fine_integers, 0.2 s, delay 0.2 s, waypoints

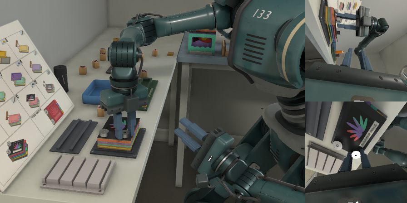R 434 24 61, 0 0 -100, -92 -40 0, 24. L 295 74 91, 59 -73 34, -30 19 93, 24. Base. Camera 499 829 517, -15 -90 -42, -99 16 2
43363,2393,6079,26273,-17205,-20,2442,29472,7392,9136,12026,3466,6876,2389,0,0,0

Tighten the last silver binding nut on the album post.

43363,2393,5879,22027,-22413,122,3442,29444,7394,9148,12027,3466,6877,2389,0,-6,-1
